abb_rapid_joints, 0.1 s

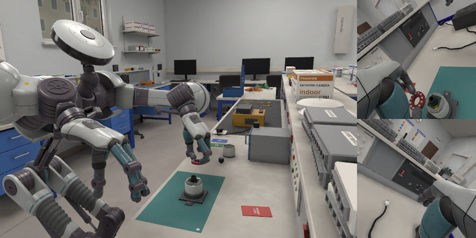R joints 64 114 -28 139 49 -54 77, 585 -484 193, 27 -16 -95, 91 -28 31, 119, tips 21 -14 152, 30 130 154, 6 130 154. L joints 116 32 -76 122 55 -74 48, 659 -100 113, 10 -5 -99, -75 66 -11, 20, tips 24 -30 133, 25 -85 135, 9 -55 82. Torso joints 285. Base. Camera 877 -918 458, -32 92 -22, 94 33 -2
T_ROB_R: MoveAbsJ [64.3,114.3,-27.9,138.6,49.4,-54.4,77.2], vmax, fine, tool0;
T_ROB_R: g_MoveTo 119.0;
T_ROB_R: Set_thumb [21.4,-13.6,151.9];
T_ROB_R: Set_index [29.9,129.6,153.6];
T_ROB_R: Set_middle [5.8,130.3,154.5];
T_ROB_L: MoveAbsJ [116.5,31.8,-75.7,121.7,55.0,-73.5,48.3], vmax, fine, tool0;
T_ROB_L: g_MoveTo 19.9;
T_ROB_L: Set_thumb [24.5,-29.8,133.2];
T_ROB_L: Set_index [25.4,-85.1,135.3];
T_ROB_L: Set_middle [8.8,-54.9,81.7];
Set_torso [284.9];
Set_base [0.0,0.0,0.0];

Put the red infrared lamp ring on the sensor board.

T_ROB_R: MoveAbsJ [64.4,114.2,-27.8,138.7,49.4,-54.4,77.3], vmax, fine, tool0;
T_ROB_R: Set_thumb [21.2,-13.5,151.9];
T_ROB_R: Set_index [30.0,129.5,153.6];
T_ROB_R: Set_middle [5.7,130.2,154.5];
T_ROB_L: MoveAbsJ [116.3,28.0,-76.7,117.7,59.8,-74.0,45.7], vmax, fine, tool0;
T_ROB_L: g_MoveTo 16.0;
T_ROB_L: Set_thumb [24.5,-31.8,132.2];
T_ROB_L: Set_index [26.2,-81.5,134.3];
T_ROB_L: Set_middle [8.8,-54.9,82.0];
Set_base [-0.1,0.0,0.0];
